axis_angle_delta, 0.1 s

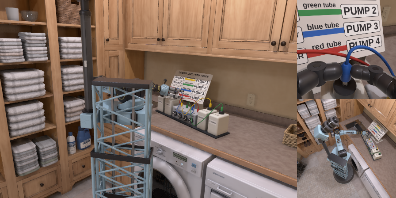R 859 -235 1180, 51 -83 -22, -85 -53 1, 10, tips 0 -18 158, 30 94 176, 0 15 160, -30 94 177. Base. Camera -1172 -322 1669, 95 16 -27, 18 -98 2

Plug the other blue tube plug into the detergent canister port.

position: 0.1 -0.1 -0.3; gripper: 0.0; thumb: 0.0 0.8 -0.4; index: 0.0 0.0 0.0; middle: 0.0 -1.2 -0.6; ring: 0.0 0.0 0.0
base: 0.0 0.0 0.0
